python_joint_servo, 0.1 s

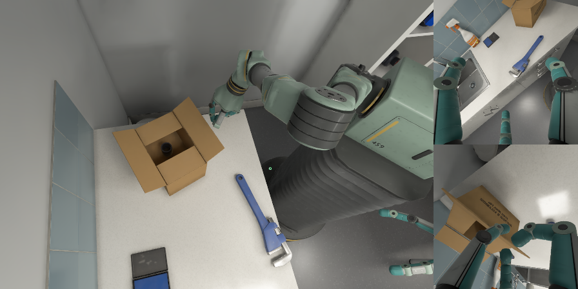R joints 122 5 100 137 75 78 -67, 274 -512 188, 30 -19 -94, 20 97 -13, 9, tips 0 0 146, 16 9 109, -16 10 108. L joints 83 39 -47 137 -125 96 -83, 403 38 338, 38 -66 -65, -87 -49 0, 142, tips 0 82 147, 71 -41 147, -71 -41 147. Torso joints 446. Camera 664 -339 909, -40 -15 -91, -54 84 10
right.servo_j([2.121, 0.083, 1.742, 2.392, 1.315, 1.359, -1.165])
right.gripper.move(0.009)
right.move_thumb(0.000, 0.000, 0.146)
right.move_index(0.016, 0.009, 0.109)
right.move_middle(-0.016, 0.010, 0.108)
left.servo_j([1.443, 0.681, -0.816, 2.399, -2.173, 1.682, -1.442])
left.gripper.move(0.142)
left.move_thumb(0.000, 0.082, 0.147)
left.move_index(0.071, -0.041, 0.147)
left.move_middle(-0.071, -0.041, 0.147)
torso.move(0.446)

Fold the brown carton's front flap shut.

right.servo_j([2.057, 0.097, 1.795, 2.372, 1.390, 1.374, -1.176])
right.move_thumb(0.000, -0.001, 0.147)
left.servo_j([1.443, 0.681, -0.815, 2.400, -2.173, 1.682, -1.440])
